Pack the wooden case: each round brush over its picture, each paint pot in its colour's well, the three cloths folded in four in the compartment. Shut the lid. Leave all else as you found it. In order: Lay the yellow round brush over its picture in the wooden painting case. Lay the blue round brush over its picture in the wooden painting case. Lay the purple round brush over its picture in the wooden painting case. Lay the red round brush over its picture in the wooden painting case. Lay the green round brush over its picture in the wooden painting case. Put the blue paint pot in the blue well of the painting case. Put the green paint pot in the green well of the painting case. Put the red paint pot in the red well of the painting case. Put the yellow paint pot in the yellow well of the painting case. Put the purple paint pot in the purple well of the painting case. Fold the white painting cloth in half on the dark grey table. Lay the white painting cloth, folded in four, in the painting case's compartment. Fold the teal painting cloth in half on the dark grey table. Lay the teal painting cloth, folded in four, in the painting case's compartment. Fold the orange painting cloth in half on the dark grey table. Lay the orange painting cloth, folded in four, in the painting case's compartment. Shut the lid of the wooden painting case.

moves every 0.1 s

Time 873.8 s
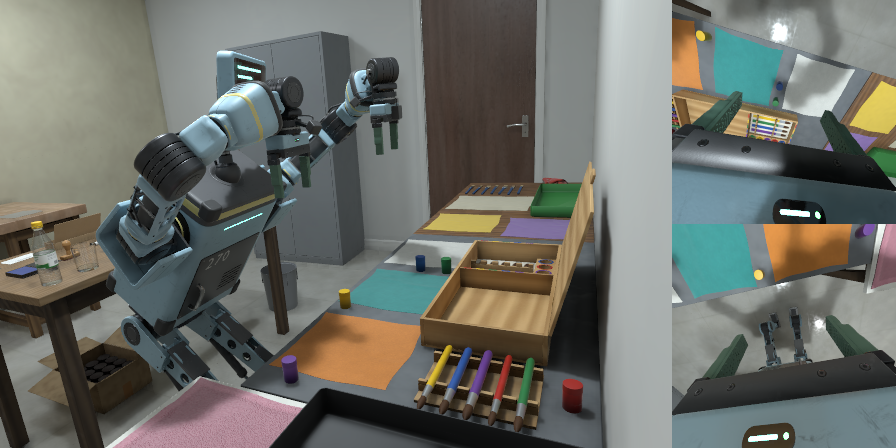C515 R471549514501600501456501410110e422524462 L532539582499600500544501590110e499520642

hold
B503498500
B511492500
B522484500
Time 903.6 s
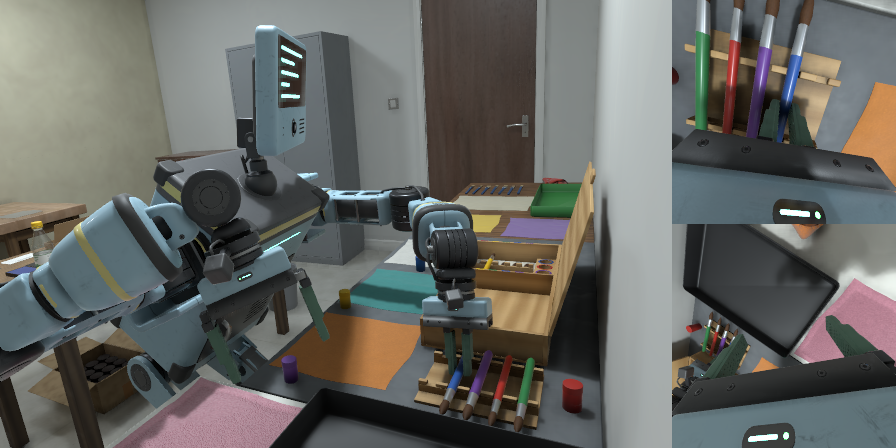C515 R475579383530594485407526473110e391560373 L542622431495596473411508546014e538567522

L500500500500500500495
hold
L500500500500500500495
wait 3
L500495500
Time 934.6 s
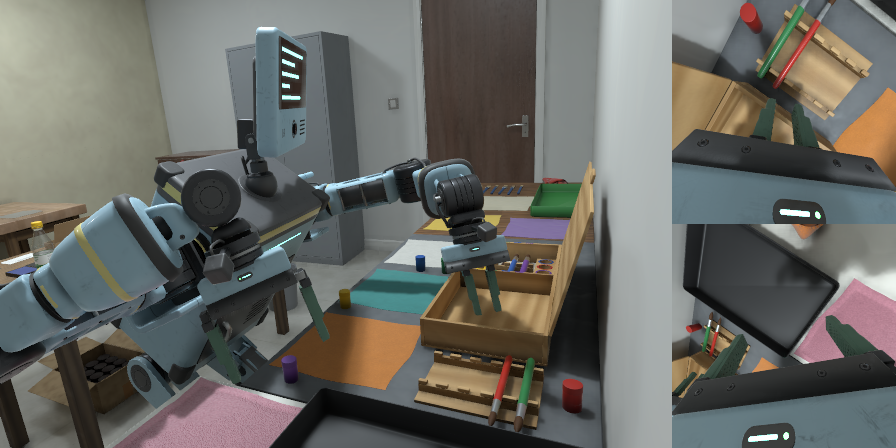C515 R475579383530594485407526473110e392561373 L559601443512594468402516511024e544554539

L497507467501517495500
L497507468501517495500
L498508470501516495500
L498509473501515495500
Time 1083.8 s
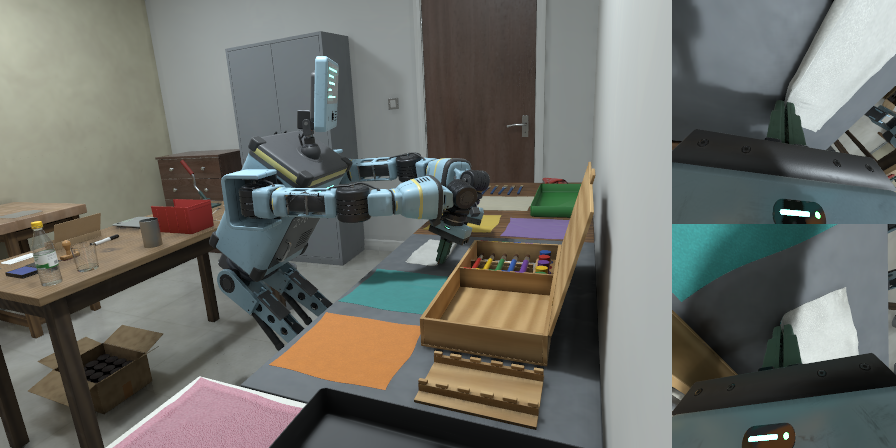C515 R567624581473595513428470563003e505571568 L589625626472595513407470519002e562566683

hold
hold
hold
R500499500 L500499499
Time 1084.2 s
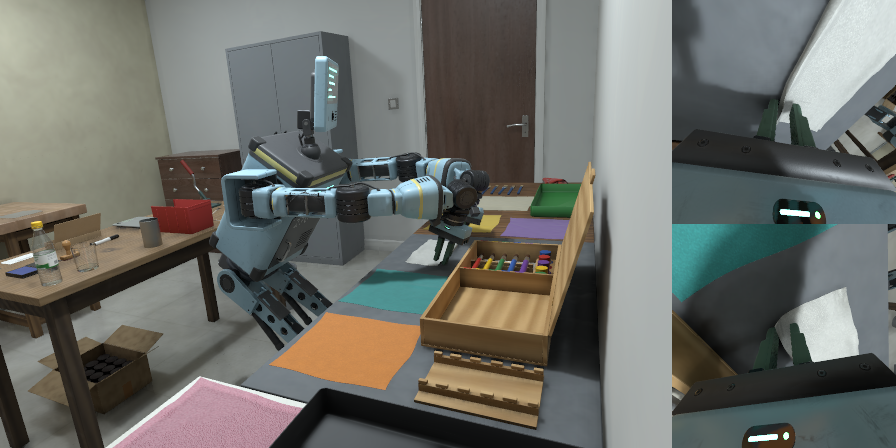C515 R567624581473595513428470563018e505571568 L589625626472595513407470519018e562566684

R501497500 L500498499
R502492499 L501495500
R503488499 L503492501
R504485500500501500500 L504488502
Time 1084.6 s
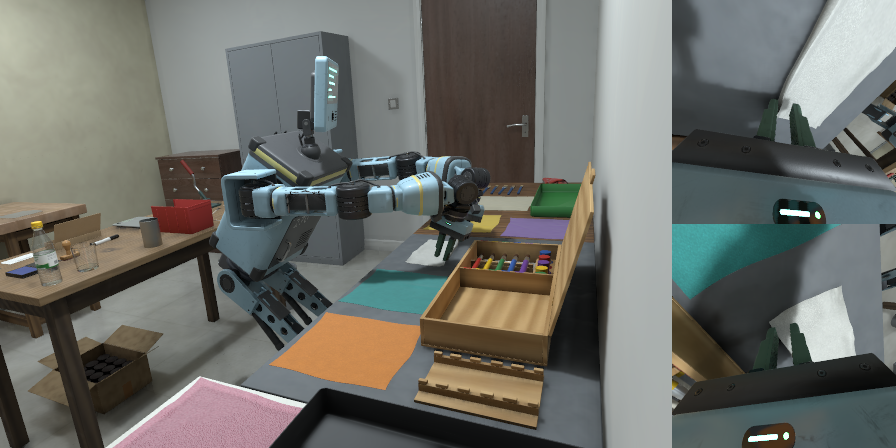C515 R568620581473595514428470563018e505570570 L589622626472595513407470519018e562565683

R503483503499503499500 L505485503
R502485506497506496500 L505484507500500499500
R501490508495510494500 L503484511499500496500
R500493509495513493500 L501486515498500494500e509483532
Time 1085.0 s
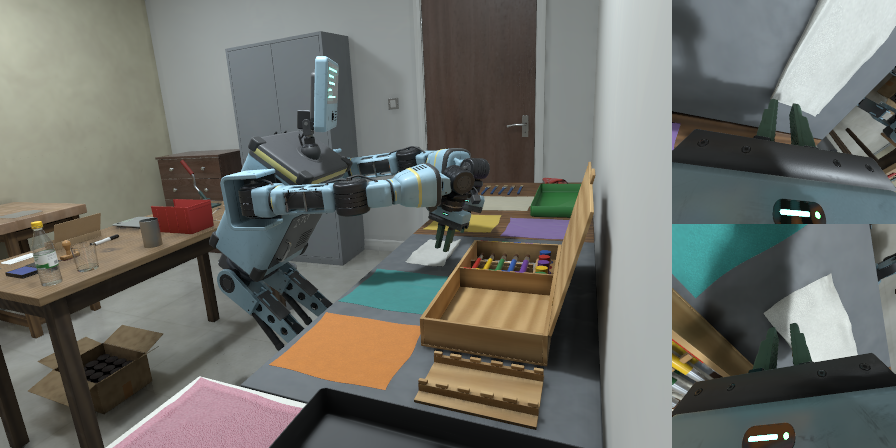C515 R569615583479597512433477570018e504566567 L591616629475596513406473519018e563561687

R499493511495513493500 L499487517497500494500e508481535
R499493512495513493500 L498488518497500494500
R499494513494514492500 L497489518497500494500
R499496513494514492500 L497489518497500494500
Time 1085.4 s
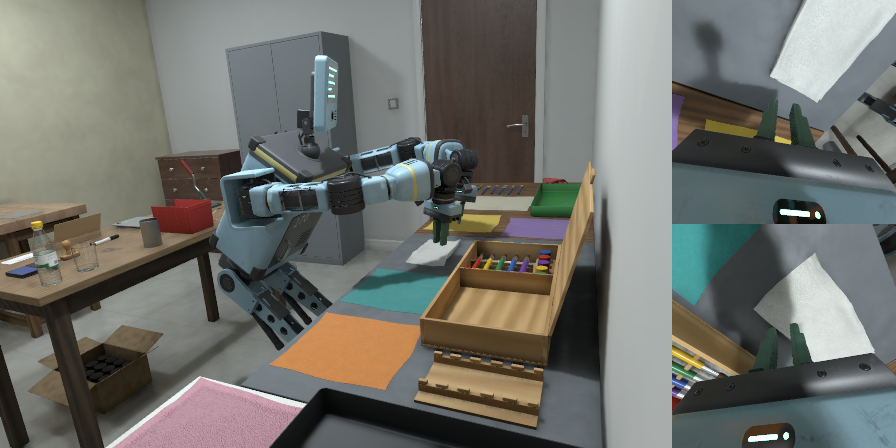C515 R569612589493600505449492586018e500563561 L591610638485599507403484521018e567554703

R499497514495513493500 L497488517497500494500
R499498513496514495500 L496489518497500494500
R499499512498515497500 L495490518497500493500
R499501511499516499500e501495503 L494490517498500494500
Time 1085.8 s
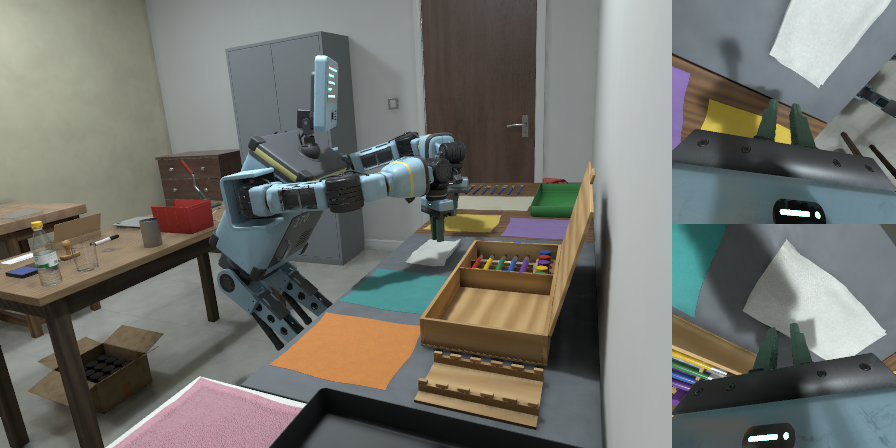C515 R568611594500600500466500594018e499562560 L589606645494600503402494521018e567550716

R499501511500516500500 L492490516498500495500
R499501511500516500500 L490491516498500496500
R499502511500516500500 L489492517
R500503511500516500500 L487493516
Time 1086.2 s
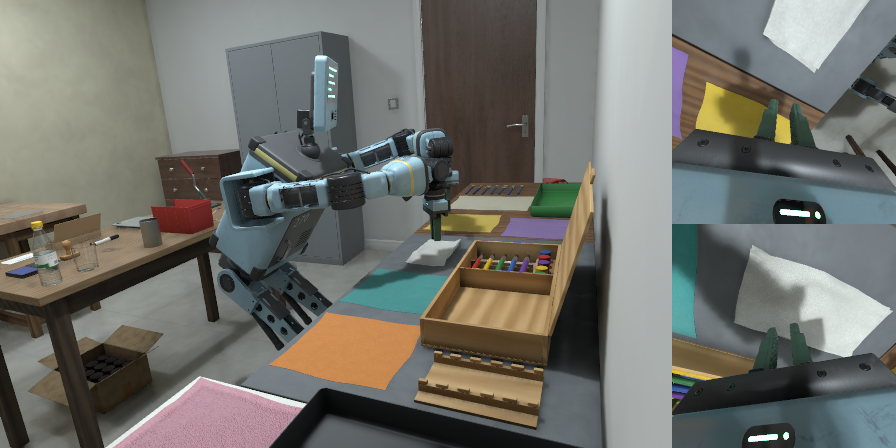C515 R568612599500600500490500600018e501560562 L585602653500600500402500521018e566547727

R500504512500516500500 L485494515
R499504512500516500500 L484495514
R499504512500516500500 L483495514
R499504512500516500500 L482495513
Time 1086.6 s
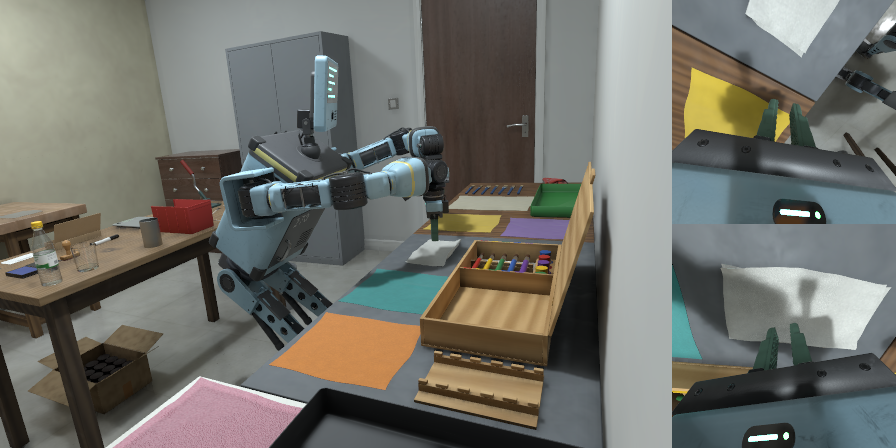C515 R568614605500600500518500598018e502561564 L578599660500600500402500521018e565546735

R499504512500516500500 L483496513e494495515
R500504511500516500500 L484496513
R500503510500514500500 L485496511
R500502508500510500500 L489497508
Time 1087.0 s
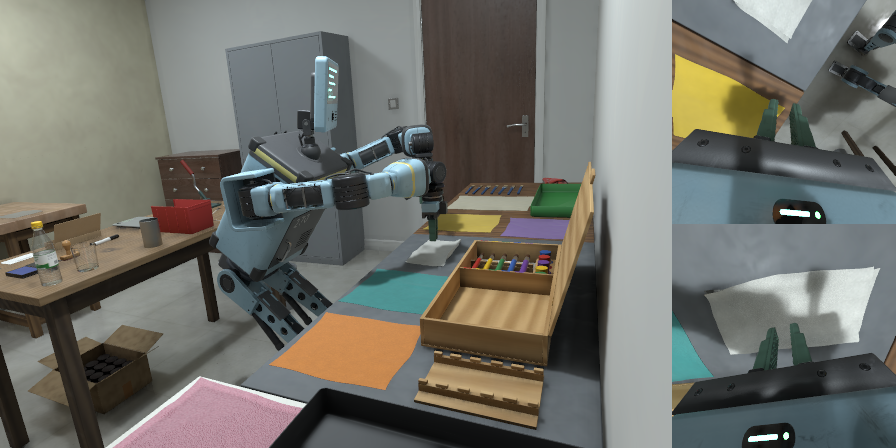C515 R568615610500600500539500592018e504562567 L571597665500600500402500521018e563545741

R500502505500507500500 L493498506
R500501502500504500500 L496499503
hold
hold
hold
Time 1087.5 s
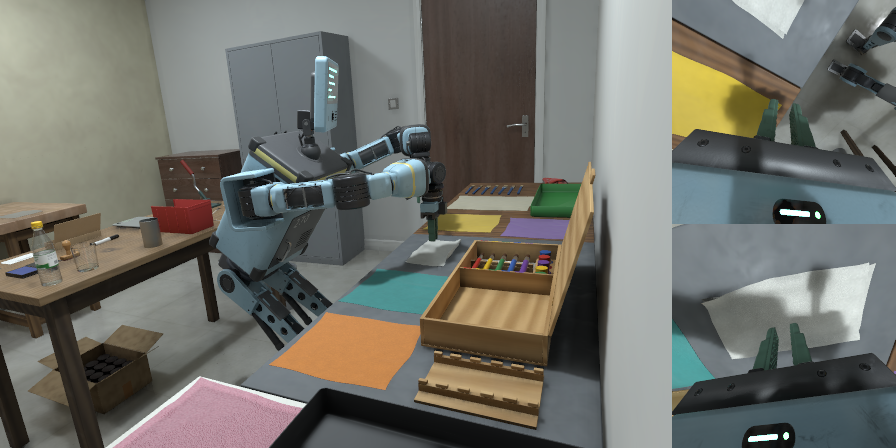C515 R568616611500600500544500590018e504562567 L570597667500600501402500521018e562545743

R500503500500500500522
R501507501500501500500
R501510501500502500500
R501512501500502500500
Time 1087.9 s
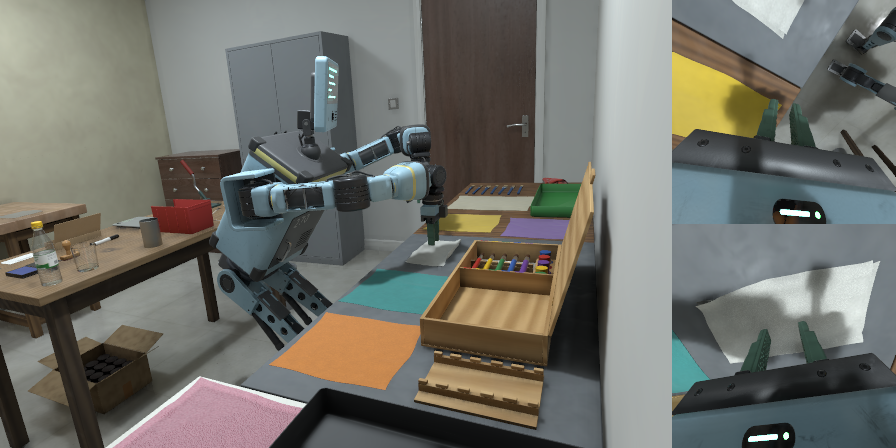C515 R568619611500600500546500589040e504563568 L570597667500600501402500521018e562545743

R501513501500502500500
R502513501
R501512501500501500500
R500510500
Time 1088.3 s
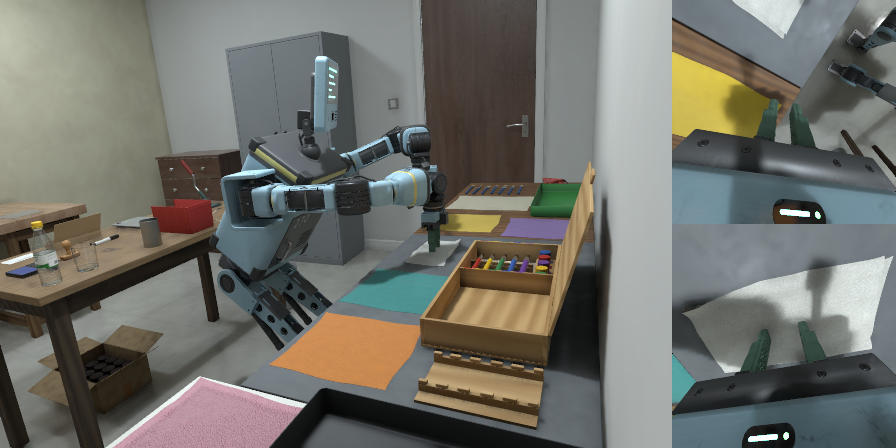C515 R569624611500600500548500588040e505566568 L570597667500600501402500521018e562545743

R500507500
R500504500
R500502500
hold
hold
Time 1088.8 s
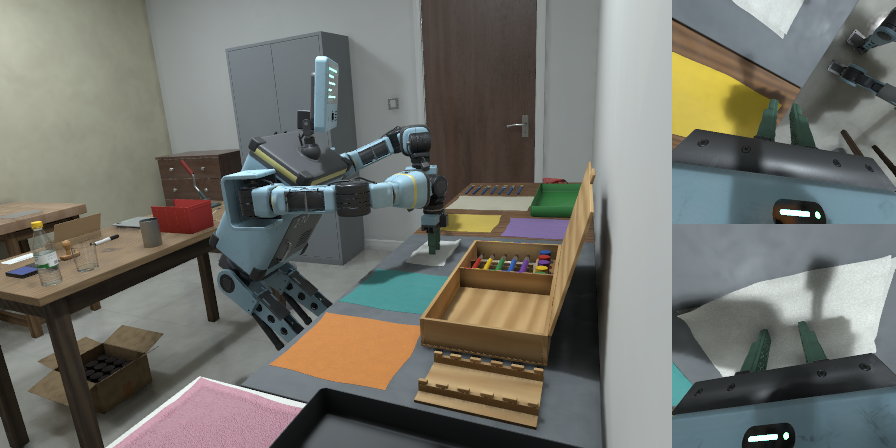C515 R569626611500600500548500588040e505568568 L570597667500600501402500521018e562545743

hold
R500501500
R500503500
R500504500
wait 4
R500504500500500500497
hold
R500503500500500501497
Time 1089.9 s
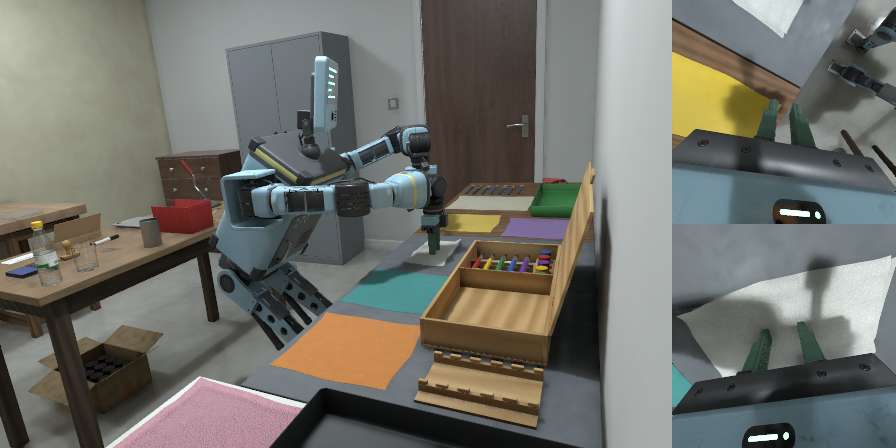C515 R569626611501600500548499588037e505568568 L569597667500600501402500521018e562545743

R500503499500500501497
R500504500500500500497
R500504500500500500497
R499503500500500500497
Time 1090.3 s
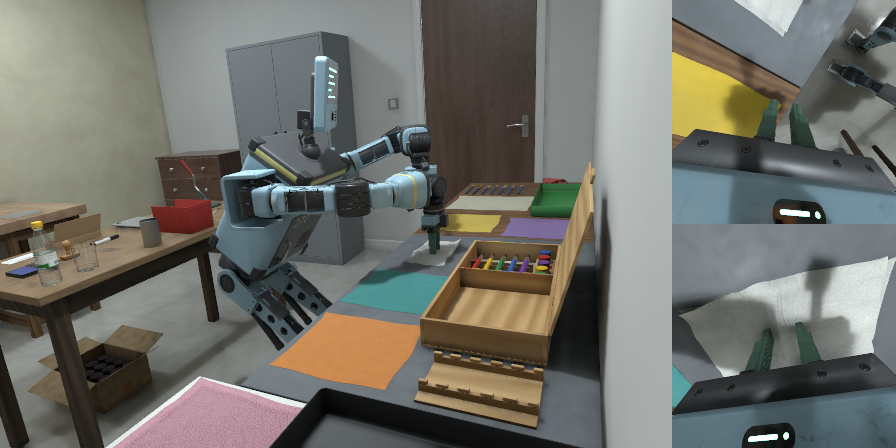C515 R569626611500600501548499588032e505568568 L569597667500600501402500521018e562545743

R499503500499500501497
R500504500500500501497
R500504500500500500500
R500503499500500500497
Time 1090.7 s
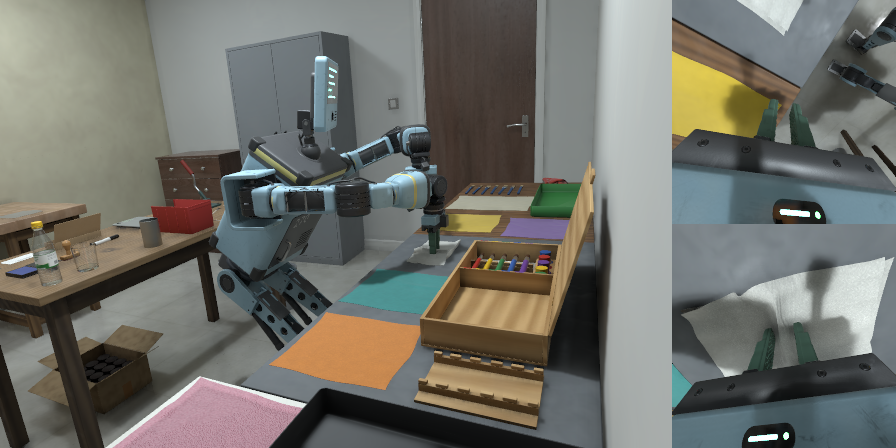C515 R569626612500600500548500588027e505568568 L569597667500600501402500521018e562545743

hold
R500504499500500500497
hold
R499504500499500501497
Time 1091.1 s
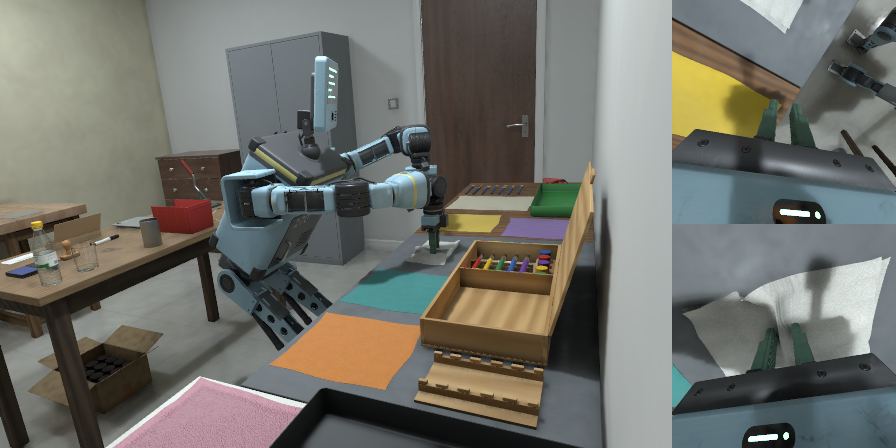C515 R569626611500600501548499588022e505568568 L569597667500600501402500521018e562545743

hold
R500503500500500500497
hold
R500504499500500500497
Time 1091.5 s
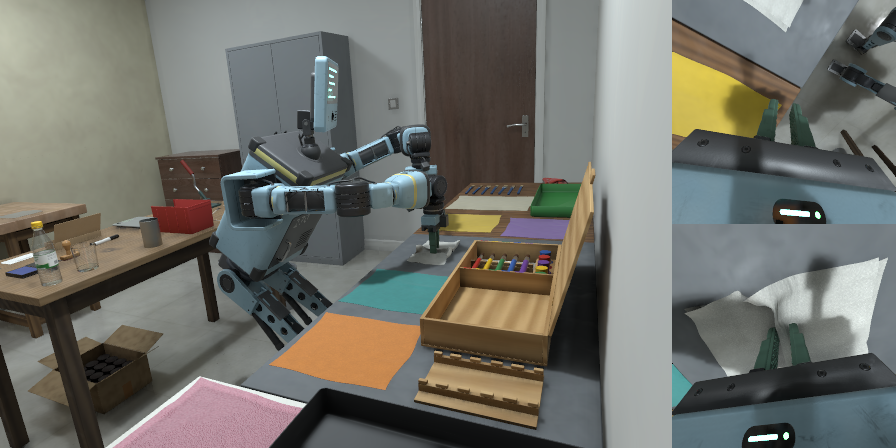C515 R569626611500600500548500588016e505568568 L570597667500600501402500521018e562545743

hold
R499504499500500501497
hold
R500504500500500500497
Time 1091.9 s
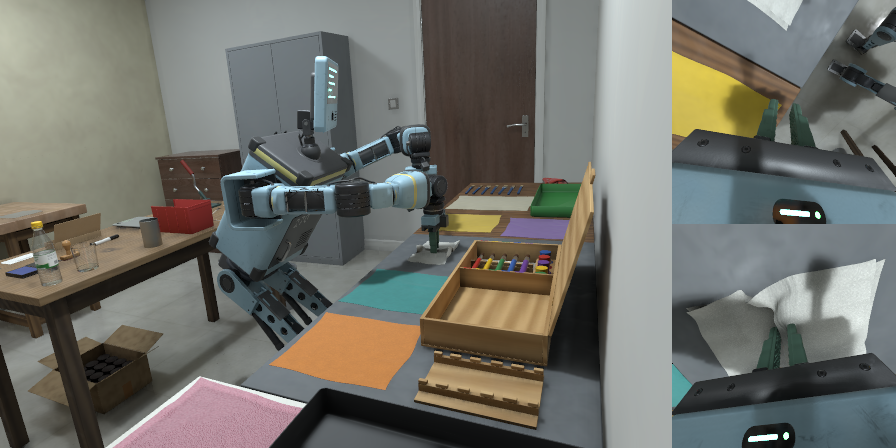C515 R569626611500600500548500588012e505568568 L570597667500600501402500521018e562545743

hold
hold
R500503500
hold
hold
R500504500
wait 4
R500503500
hold
hold
hold
R500504500
hold
hold
R500503500500500501496
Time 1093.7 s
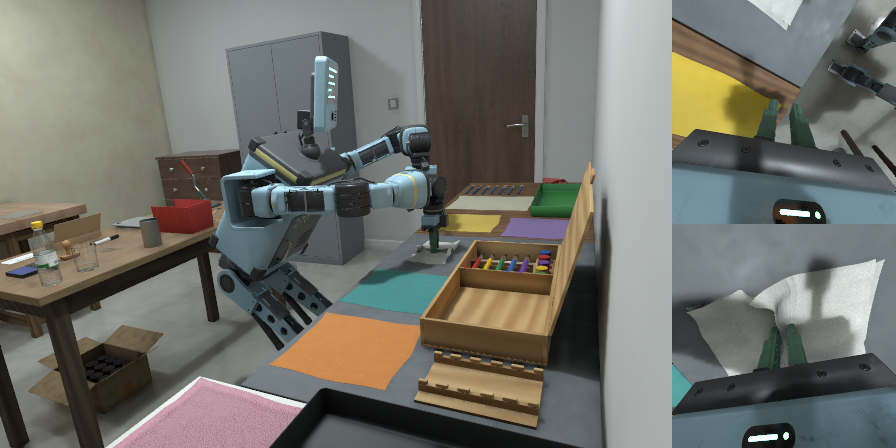C515 R569626611500600500548500588011e505568568 L569597667500600501402500521018e562545743

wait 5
R500501500
hold
R500499500
R499496500
R500493500
